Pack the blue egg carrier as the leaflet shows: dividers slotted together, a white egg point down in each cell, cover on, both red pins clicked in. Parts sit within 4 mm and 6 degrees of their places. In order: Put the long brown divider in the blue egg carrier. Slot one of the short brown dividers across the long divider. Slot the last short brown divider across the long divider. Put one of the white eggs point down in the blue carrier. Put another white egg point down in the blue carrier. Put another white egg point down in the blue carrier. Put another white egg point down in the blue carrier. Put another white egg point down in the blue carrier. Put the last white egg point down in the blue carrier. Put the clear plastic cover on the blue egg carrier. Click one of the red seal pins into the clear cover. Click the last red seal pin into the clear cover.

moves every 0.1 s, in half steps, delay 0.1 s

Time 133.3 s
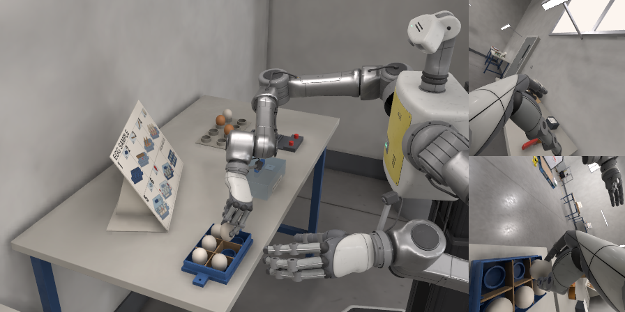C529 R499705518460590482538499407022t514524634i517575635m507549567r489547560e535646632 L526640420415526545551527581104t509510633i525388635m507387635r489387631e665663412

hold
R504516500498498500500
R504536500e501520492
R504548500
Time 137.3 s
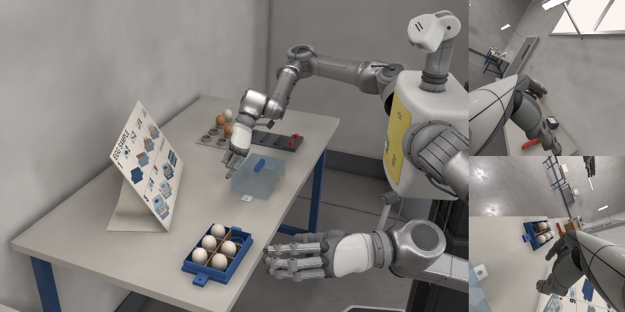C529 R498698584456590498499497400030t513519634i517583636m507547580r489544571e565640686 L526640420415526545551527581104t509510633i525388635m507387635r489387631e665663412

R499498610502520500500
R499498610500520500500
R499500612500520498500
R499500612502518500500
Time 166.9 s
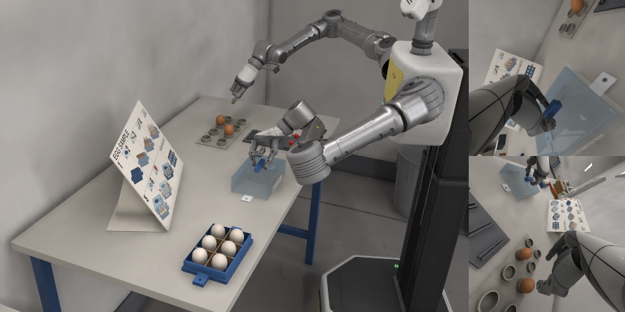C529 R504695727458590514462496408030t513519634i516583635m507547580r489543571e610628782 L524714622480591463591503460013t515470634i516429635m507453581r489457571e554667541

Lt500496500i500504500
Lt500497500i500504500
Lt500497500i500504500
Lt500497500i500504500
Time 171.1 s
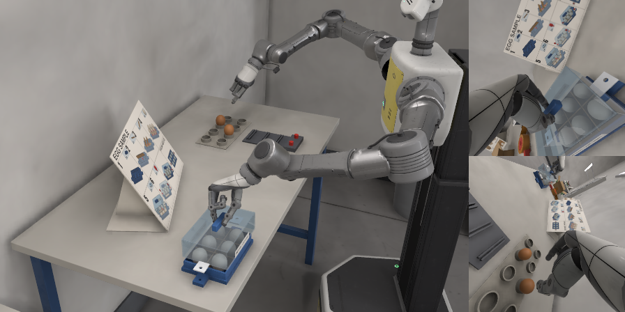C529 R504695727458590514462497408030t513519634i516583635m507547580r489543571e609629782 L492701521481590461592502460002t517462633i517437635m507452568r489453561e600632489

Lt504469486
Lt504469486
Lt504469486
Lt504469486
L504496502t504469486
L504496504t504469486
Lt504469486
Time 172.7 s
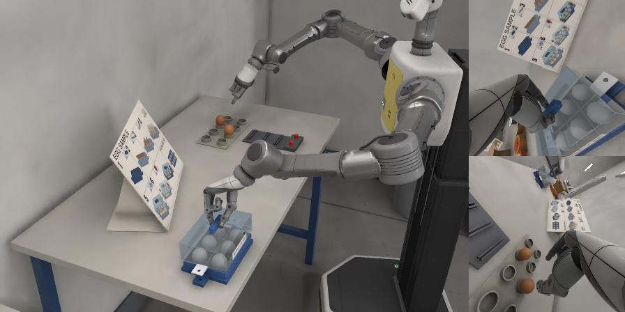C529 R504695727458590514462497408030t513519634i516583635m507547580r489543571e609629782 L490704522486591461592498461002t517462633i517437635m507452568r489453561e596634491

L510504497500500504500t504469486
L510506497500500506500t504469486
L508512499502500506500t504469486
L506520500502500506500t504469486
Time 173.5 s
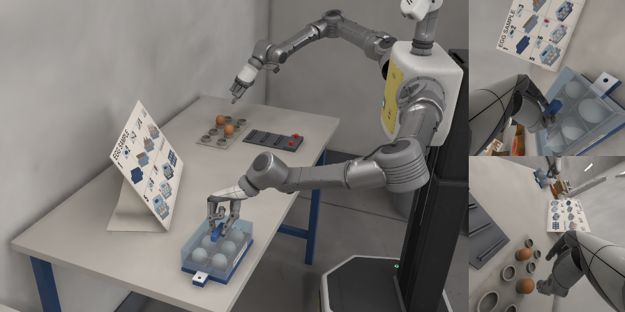C529 R504695727458590514462497408030t513519634i516583635m507547580r489543571e610629782 L491711521480591463592504460002t517462633i517437635m507452568r489453561e599638489

Lt504469486
L502496500t504469486
Lt504469486
Lt504469486
Lt503476490i504524489
Lt501492497i501508497
L502498502t500501500i499500500
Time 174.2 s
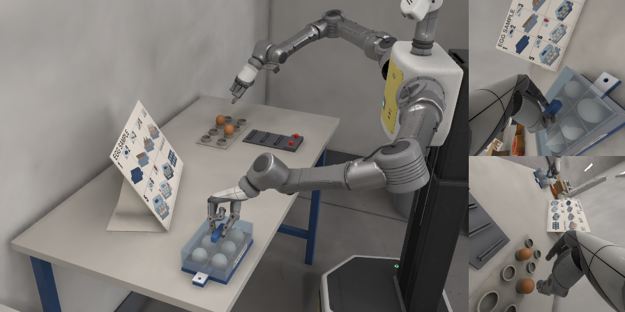C529 R504695727458590514462497408030t513519634i516583635m507547580r489543571e609629782 L491711521480591463592504461002t517462633i518437635m507452568r489453561e599638489

Li498500500
Li499500500
Lt500500499i500499500
Lt500502499i500497499
Lt499506500i500494500m500501503r500501503
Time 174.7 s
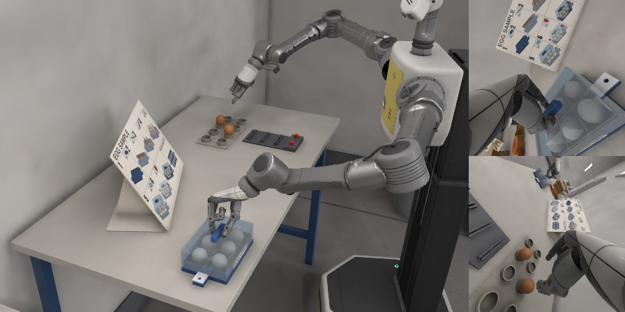C529 R504695727458590514462497408030t513519634i516583635m507547580r489543571e609629782 L491711521480591463592504461006t516465633i517434635m507452568r489453561e599638489

Lt499506501i499494500m500500505r500501506
Lt499504501i499497501m500503506r500501506
L502494500m500501507r500501506
L502476500r500502504
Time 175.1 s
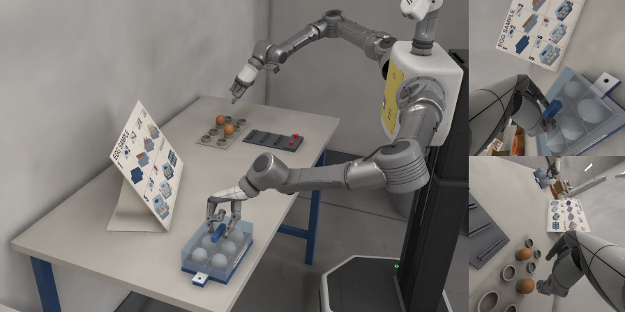C529 R504695727458590514462497408030t513519634i516583635m507547580r489543571e609629782 L491711521480591463592504461014t515471634i516428636m507454574r489455567e598638489

L504454506502502500500t500499500m499499504r500502504
L511438533504508498500r500501502
L515436563506516498500m500500502
L521450587508522495500m500499502
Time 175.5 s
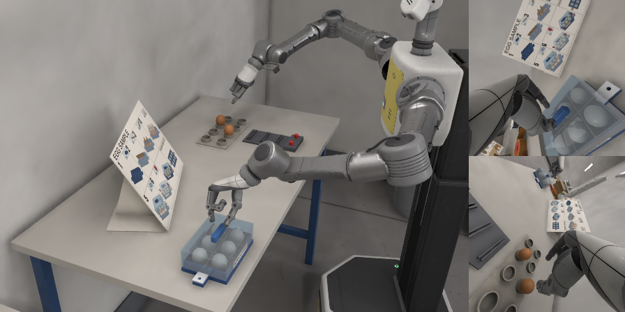C529 R504695727458590514462497408030t513519634i516583635m507547580r489543571e609629782 L492701526479591465590504457013t515470634i516428636m507454578r489457571e599634489

L524470600511524493500
L525484606511526493500e475494512
L527492606509526493500
L529494606509524491500
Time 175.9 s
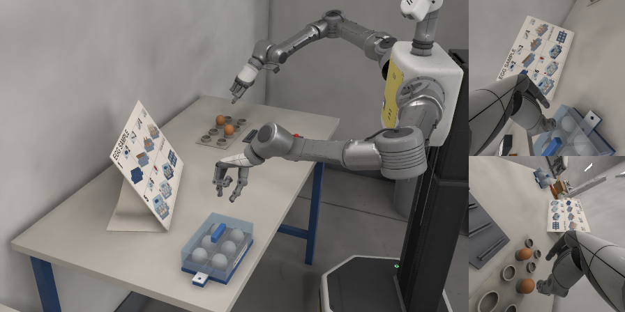C529 R504695727458590514462497408030t513519634i516583635m507547580r489543571e609629782 L497696547478594475581504442014t515470634i516428636m507453580r489457571e597630490

L531496606509522491500
L531498608509522493500
L531498608509522493500
L533498606507522491500
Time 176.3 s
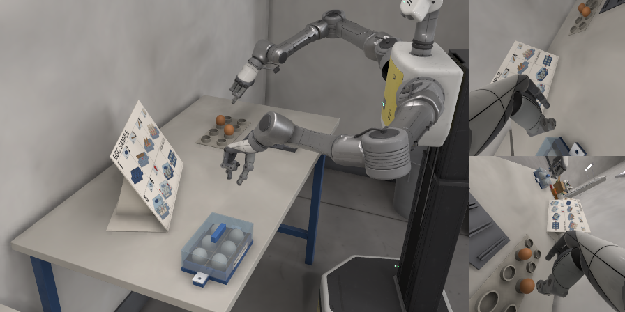C529 R504695727458590514462497408030t513519634i516583635m507547580r489543571e610629782 L503695570480597485571504429014t515470634i516428636m507453580r489457571e590633494

L535498605507520491500
L537498605507520493500e447514537
L539498603505520494500
L539496603505518494500
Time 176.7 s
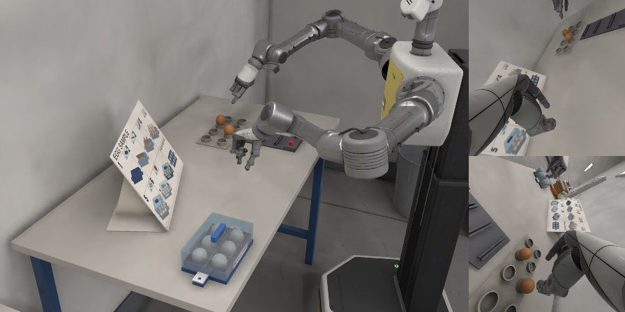C529 R504695727458590514462497408030t513519634i516583635m507547580r489543571e610629782 L510695593483598492559504420014t515470634i516428636m507453580r489457571e580636500

L541500603505516494500
L541498603505516494500
L543498603505516494500
L545498601503514494500
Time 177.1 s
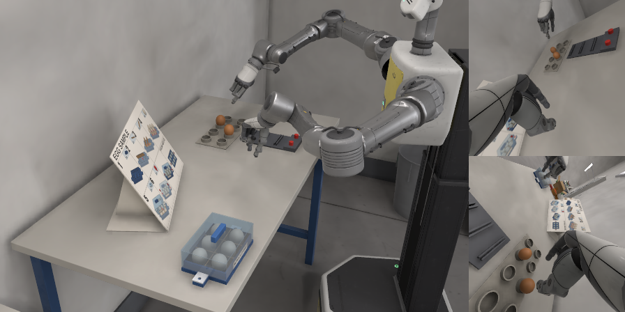C529 R504695727458590514462497408030t513519634i516583635m507547580r489543571e609628782 L519695616488599497549504413014t515470634i516428636m507453580r489457571e569641510

L547498600503514494500
L547498600504514496500e448516577
L547498600504512496500
L549498600504510496500
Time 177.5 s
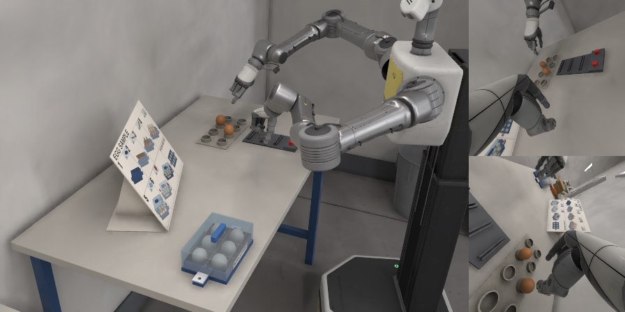C529 R504695727458590514462497408030t513519634i516583635m507547580r489543571e610629782 L528696638491600500540503409014t515470634i516428636m507453580r489457571e558646525

L550498598504510496500
L552496598502510496500
L552498598502508496500
L554498596502508498500
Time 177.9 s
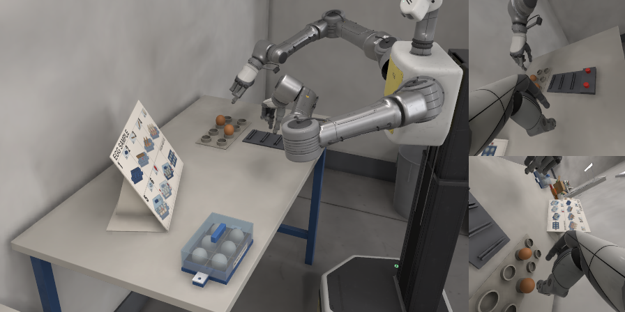C529 R504695727458590514462497408030t513519634i516583635m507547580r489543571e610629782 L539695660495600501534503406014t515470634i516428636m507453580r489457571e549650544

L556498594502508498500
L556500594504506498500
L558504595504506498500e490512601
L558514592e498518600
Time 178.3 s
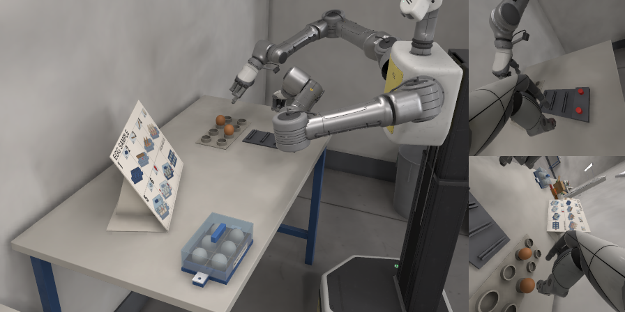C529 R504695728458590514462496408030t513519634i516583635m507547580r489543571e610629782 L549696678497600502530503405014t515470634i516428636m507453580r489457571e544654565

L555526588502504500500
L551548576
L543566563502502500500
L529574538
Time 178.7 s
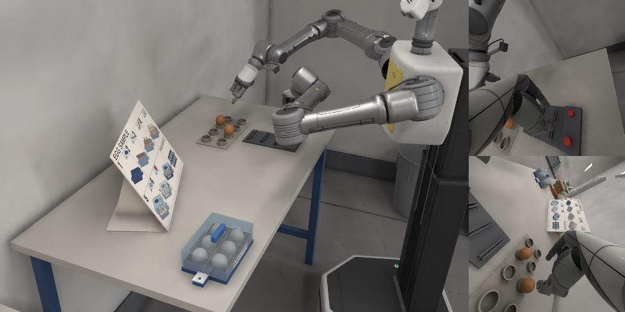C529 R504695728458590514462496408030t513519634i516583635m507547580r489543571e609628782 L560702698498600503527503404014t515470634i516428636m507453580r489457571e545659586

L515570517
L504552504
L502530498
L502512496
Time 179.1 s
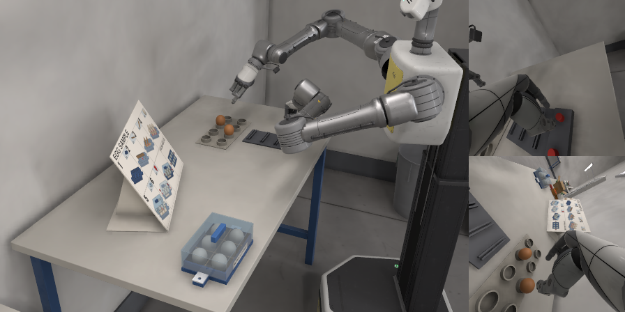C529 R504695727458590514462496408030t513519634i516583635m507547580r489543571e609628782 L564717704499600503526503404014t515470634i516428636m507453580r489457571e549670591

hold
hold
L502498498
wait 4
L502498496
hold
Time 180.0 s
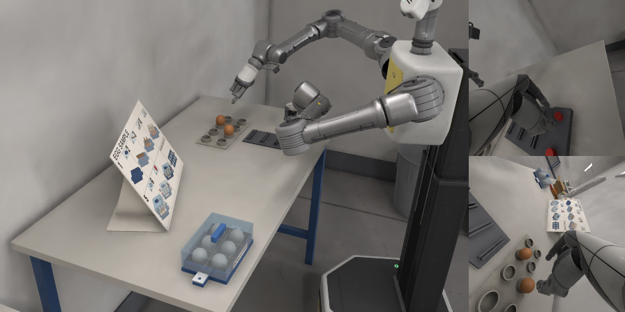C529 R504695727458590514462496408030t513519634i516583635m507547580r489543571e609628782 L564718703499600503526504404014t515470634i516428636m507453580r489457571e550671591

hold
hold
L506512496
L510524495500500498500
L512528495
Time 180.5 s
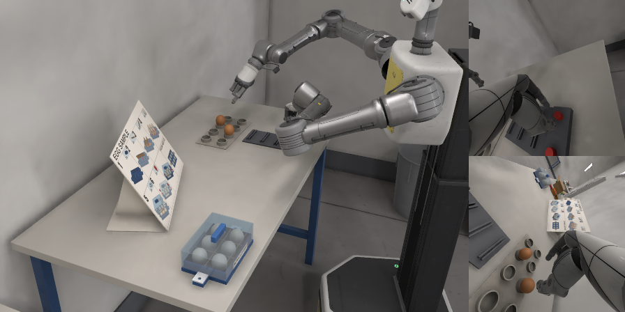C529 R504695727458590514462496408030t513519634i516583635m507547580r489543571e609628782 L564719703498600503526504404014t515470634i516428636m507453580r489457571e550672590

L510524499
L508518499e502506504
L506512500e500502502
L502504498
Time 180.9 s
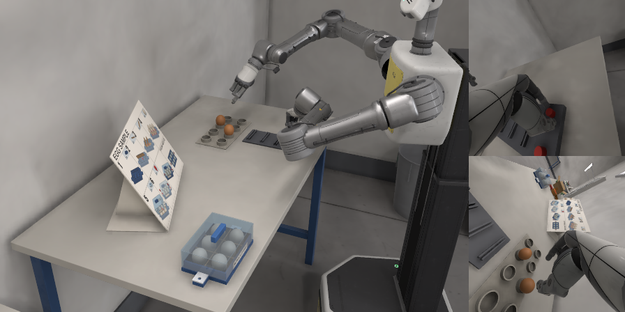C529 R504695727458590514462496408030t513519634i516583635m507547580r489543571e609628782 L566724703500600503526503404014t515470634i516428636m507453580r489457571e551675590

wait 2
Lt500499500i500503499
Lt501496500i501506499
Lt501492500i500505500
Lt501496500
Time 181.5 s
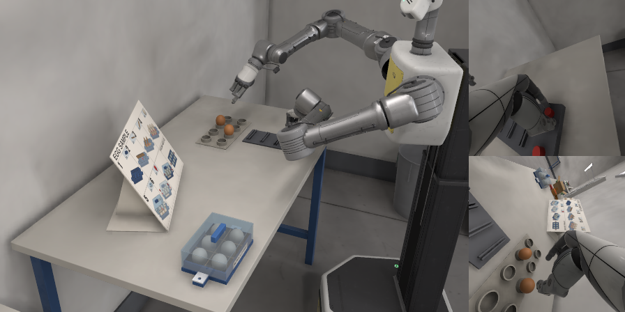C529 R504695727458590514462496408030t513519634i516583635m507547580r489543571e609628782 L566725703500600503526503404012t515470634i517430635m507453580r489457571e551675590

Lt500496500i499498500
Lt501496500
hold
Lt500497499i500504499
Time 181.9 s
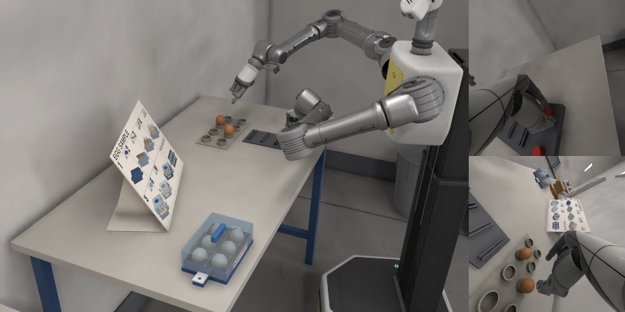C529 R504695727458590514462496408030t513519634i516583635m507547580r489543571e609628782 L566725703500600503526503404007t516465634i516432635m507452580r489457571e551675590

Lt501492497i502511497m500501497r500500498
Lt501486495i503517495r500500497
Lt501484494m500500496r500500497
Lt501484494m500500497r500500497
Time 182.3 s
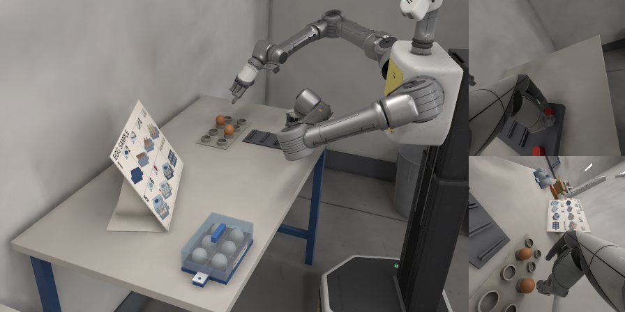C529 R504695727458590514462496408030t513519634i516583635m507547580r489543571e609628782 L566725703500600503526503404003t516463634i517434635m507453578r489457569e551675590

L502496498t501484495m500500497r500500497
L502484498t501485495i502515495m500500497r500500497
L502464498t501485495m500500497r500499497
L500438494t501485495m500500497r500499497
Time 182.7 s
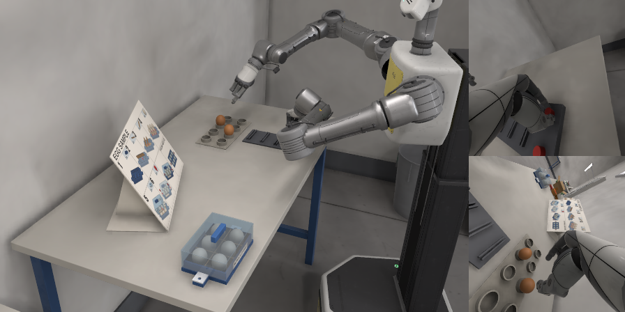C529 R504695728458590514462496408030t513519634i516583635m507547580r489543571e609628782 L566724703499600503526503404003t516462634i517434635m507453574r489457565e551675590

L495418488t501485495m500500497r500499497
L488404477t501485495m500500497
L479400462t501485495m500500497r500499498
L465412443t501485495m500499497e475430446
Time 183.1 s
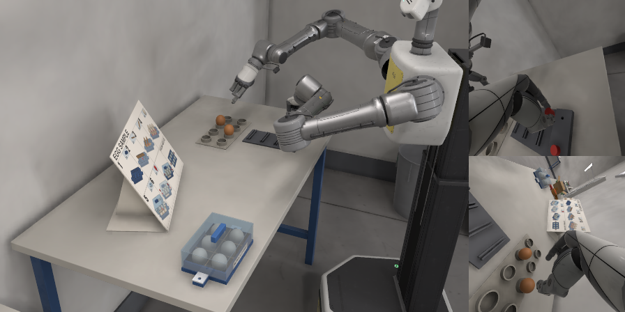C529 R504695728458590514462496408030t513519634i516583635m507547580r489543571e609628782 L565708701499600504527504404003t516462634i517434635m507453571r489455562e547665589

L454430426500498500500t501485495r500498499e482440425
L447452412500496500500t501485495e490456408
L444472404
L444488400498496498500
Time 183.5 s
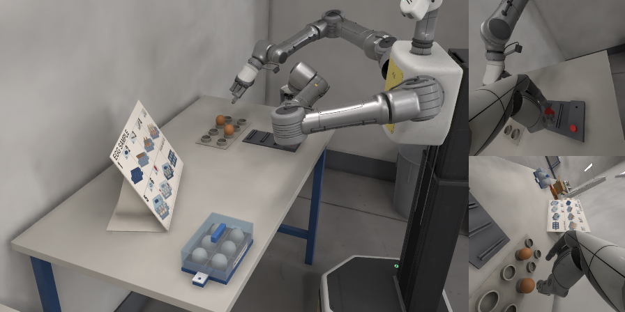C529 R504695727458590514462496408030t513519634i516583635m507547580r489543571e609628782 L555693686499600504528504404003t516462634i517434635m507452568r489453560e543653573

L443496398498494498500
L443498398500494500500
L445500398498494500500
L447498398498494500500
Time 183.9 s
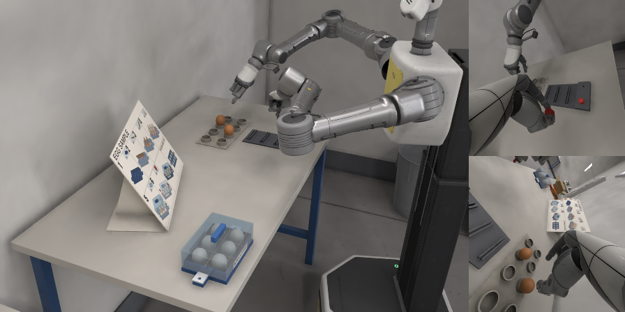C529 R504695727458590514462496408030t513519634i516583635m507547580r489543571e610628782 L543692665499600504531504405003t516462634i517434635m507452568r489453560e546650550

L447498398500494500500
L449500396500492500500e541474412
L451500396498492500500
L451498398498492500500
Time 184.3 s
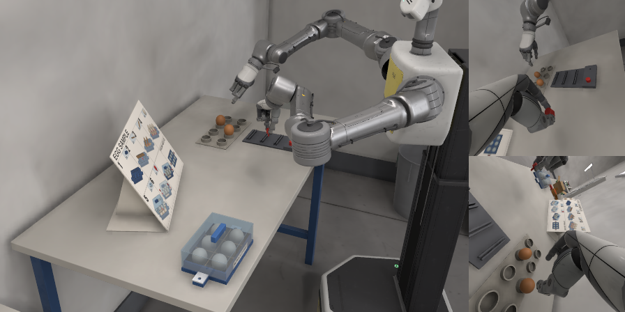C529 R504695727458590514462496408030t513519634i516583635m507547580r489543571e610628782 L531692644499600504536504407003t516462634i517434635m507452568r489453560e554646530

L451498396500490500500
L453500396500488500500
L455498395500488500500
L455498393498488500500
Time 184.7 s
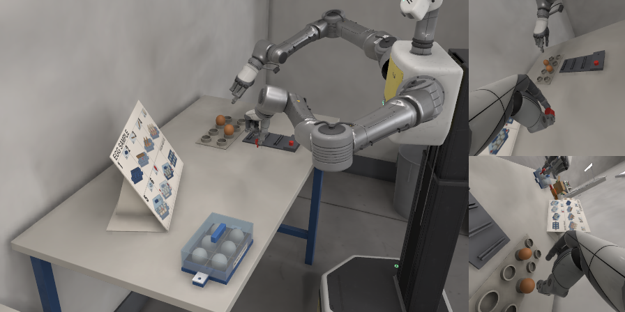C529 R504695727458590514462496408030t513519634i516583635m507547580r489543571e610628782 L521692622499600504542504410003t516462634i517434635m507452568r489453560e565640514

L457498393498488500500
Re496502498 L459500395500488500500e543472460
L459500395500488500500
L459498393498486500500
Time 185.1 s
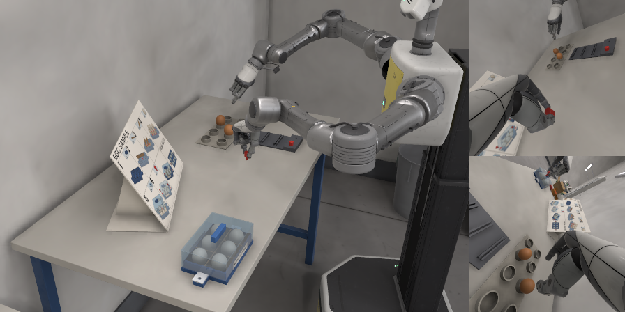C529 R504695727458590514462496408030t513519634i516583635m507547580r489543571e610628782 L512692602498600503549504413003t516462634i517434635m507452568r489453560e576635504

L461498393498484500500
L463498393500484500500
L465498393500484500500
L467498392498484500500
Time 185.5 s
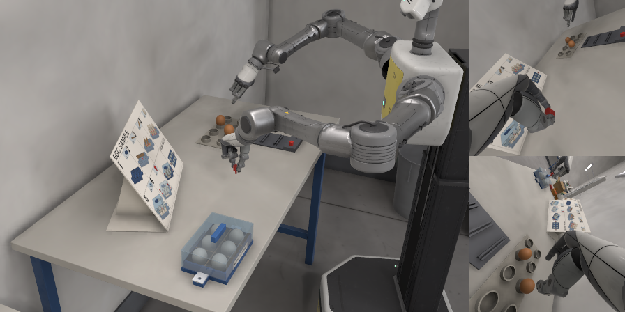C529 R504695727458590514462496408030t513519634i516583635m507547580r489543571e610628782 L502692576498600504559504420003t516462634i517434635m507452568r489453560e584631497

L467498392498482500500
L467498390500482500500e517492491
L469500392500482500500e510490495
L471498392498482500500e510498495
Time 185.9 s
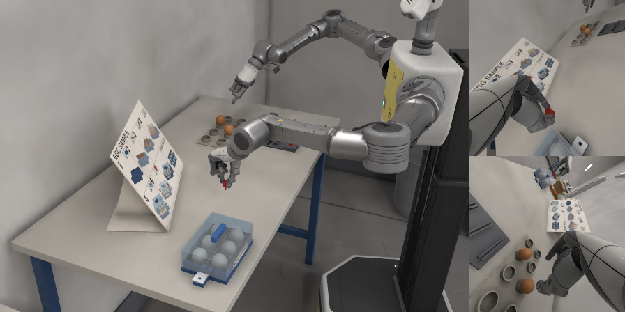C529 R504695727458590514462496408030t513519634i516583635m507547580r489543571e609628782 L495692553498600504569504428003t516462634i517434635m507452568r489453560e590629494

L471498392498480500500e502504498
L473498390498480500500
L475500390498480500500
L475504390498478500500
